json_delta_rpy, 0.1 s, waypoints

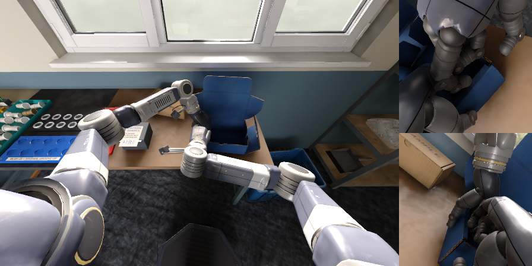R 482 90 67, 38 3 -92, 92 4 38, 33, tips 15 13 109, 15 78 112, 6 44 74, -10 40 66, -21 39 59. L 547 93 31, 4 16 -99, 23 96 16, 6, tips 17 -35 123, 22 -58 124, 6 -54 122, -10 -44 56, -22 -41 51. Base. Head 10 50. Camera 109 14 575, 63 11 -77, 17 -99 0

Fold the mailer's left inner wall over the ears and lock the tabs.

{"right": {"position": {"x": -13.2, "y": -3.5, "z": -0.8}, "rotation": {"roll": -1.8, "pitch": 5.6, "yaw": 0.9}, "grip": 0.33, "thumb": {"thumb_x": 0.0, "thumb_y": -0.2, "thumb_z": 0.0}, "index": {"index_x": 0.0, "index_y": -1.5, "index_z": -1.0}, "middle": {"middle_x": 0.0, "middle_y": 0.3, "middle_z": -0.2}, "ring": {"ring_x": -0.2, "ring_y": 0.1, "ring_z": -0.4}, "little": {"little_x": 0.1, "little_y": 0.5, "little_z": -0.9}}, "left": {"position": {"x": 0.9, "y": 0.2, "z": -1.0}, "rotation": {"roll": -0.6, "pitch": 0.4, "yaw": 1.0}, "grip": 0.00, "thumb": {"thumb_x": 3.1, "thumb_y": -36.4, "thumb_z": -19.0}, "index": {"index_x": -2.0, "index_y": 16.5, "index_z": -7.0}, "middle": {"middle_x": -1.1, "middle_y": 11.4, "middle_z": -5.1}, "ring": {"ring_x": 0.1, "ring_y": 1.2, "ring_z": 0.3}, "little": {"little_x": -0.1, "little_y": -0.8, "little_z": 0.2}}, "base": {"forward": -0.1, "left": -0.1, "turn_left": 0.0}, "head": {"pan": -0.1, "tilt": 0.0}}
